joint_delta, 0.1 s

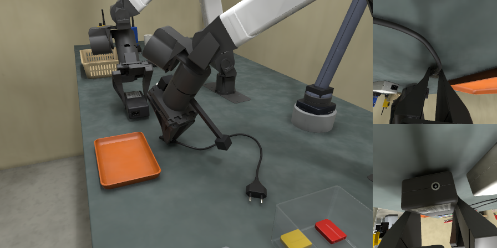R joints -13 15 114 55 52 -93, 375 -298 21, 10 61 -79, -98 18 2, 55. L joints 48 32 93 23 75 -23, 365 -84 14, 15 -56 -82, 97 25 1, 16. Camera 590 399 329, -42 -78 -46, -88 48 0

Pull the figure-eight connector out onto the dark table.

R460489516466492548490 L500500500500500500490
